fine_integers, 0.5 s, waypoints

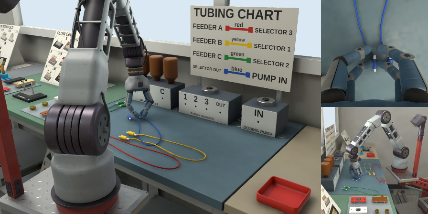R 764 138 27, -15 -15 -98, -69 72 0, 9, tips 18 -13 145, 18 12 144, -18 12 144, -18 -11 144. Base. Camera -270 -540 512, 82 46 -35, 48 -88 -3
76422,13778,2721,10985,-27247,1248,895,1842,-1342,14472,1842,1153,14413,-1842,1153,14413,-1842,-1150,14413,0,0,0

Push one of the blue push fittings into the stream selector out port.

76487,13740,1503,10986,-27266,1252,1305,1842,-1434,14667,1842,1241,14649,-1842,1679,14699,-1842,-1676,14699,1,27,1
